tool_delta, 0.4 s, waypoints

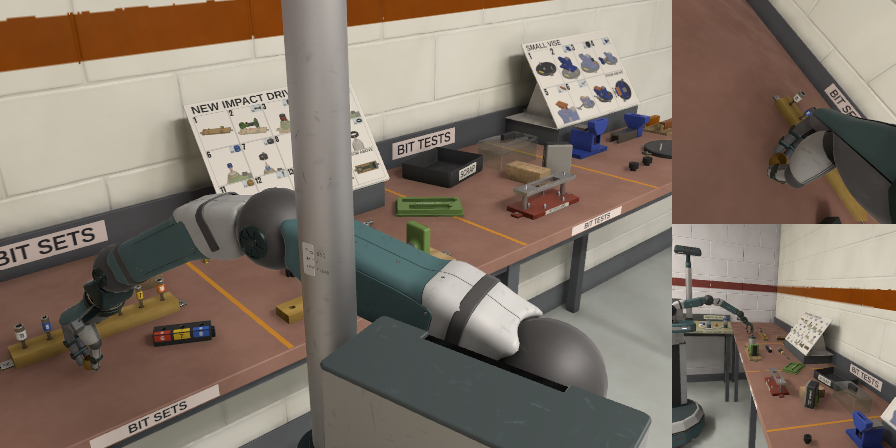R -464 650 947, -2 100 2, -83 -3 56, 17, tips 15 29 125, 21 60 126, 4 61 125. Base. Camera 690, -2 40 92, 100 4 0

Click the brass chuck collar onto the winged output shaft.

R500502417500500500485t501508498i500494498m500497499 B500500500
